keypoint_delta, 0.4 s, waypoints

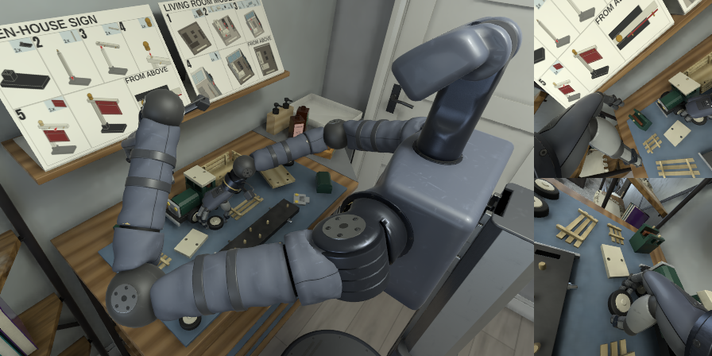R -133 793 735, 0 100 0, -93 0 -37, 47, tips 16 19 124, 24 81 125, 5 81 125, -9 41 58, -21 40 53. L -240 465 595, 0 100 0, 75 0 -66, 96, tips 15 10 124, 24 -102 125, 6 -104 125, -10 -40 66, -21 -39 60. Base. Camera 820, 3 63 78, 100 -5 0

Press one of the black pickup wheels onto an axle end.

R510475506487500492513500504t503544482i498476495m500473492r499501499l500500499 L540540520488500510512500490t500491501i500506501m500506500r500500498l500500499 B500500499
